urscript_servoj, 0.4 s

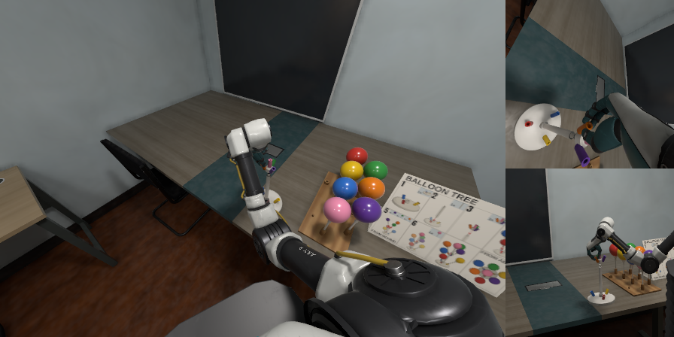R joints 36 -2 98 -20 -103 -16, 531 -293 281, -16 -36 -92, 99 -3 -16, 6, tips 15 36 123, 23 57 125, 5 56 124, -10 43 56, -22 42 51. Torso joints 394. Base. Camera 74 -38 750, 66 -30 -69, -42 -91 0
servoj([0.6336, -0.0274, 1.7049, -0.3504, -1.7989, -0.2820])
rq_move(240)
set_thumb([0.015, 0.036, 0.123])
set_index([0.023, 0.057, 0.125])
set_middle([0.005, 0.056, 0.124])
set_ring([-0.010, 0.043, 0.056])
set_little([-0.022, 0.042, 0.051])
set_torso([0.394])
set_base([0.000, 0.000, 0.0000])

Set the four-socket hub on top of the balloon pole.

servoj([0.6338, -0.0285, 1.6969, -0.3534, -1.7958, -0.2832])
rq_move(255)
set_thumb([0.016, 0.050, 0.118])
set_index([0.021, 0.047, 0.121])
set_middle([0.006, 0.049, 0.120])
set_ring([-0.010, 0.044, 0.055])
set_little([-0.021, 0.042, 0.051])
set_base([0.000, 0.000, 0.0002])
